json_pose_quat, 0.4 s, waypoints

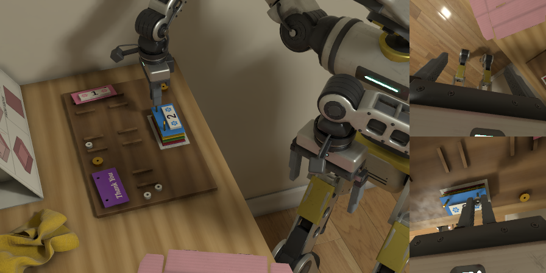R 254 -495 93, 0 0 -100, -53 -85 0, 15. L 401 49 268, 0 0 -100, 0 -100 0, 110. Base. Camera 1176 400 1159, -57 -46 -68, -63 77 1
{"right": {"position": [0.254, -0.495, 0.093], "rotation": [0.000, -0.961, 0.277, -0.001], "gripper": 0.015}, "left": {"position": [0.401, 0.049, 0.268], "rotation": [0.000, 1.000, 0.001, 0.000], "gripper": 0.110}, "base": [0.000, 0.000, 0.000]}

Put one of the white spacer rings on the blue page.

{"right": {"position": [0.255, -0.495, 0.083], "gripper": 0.012}}
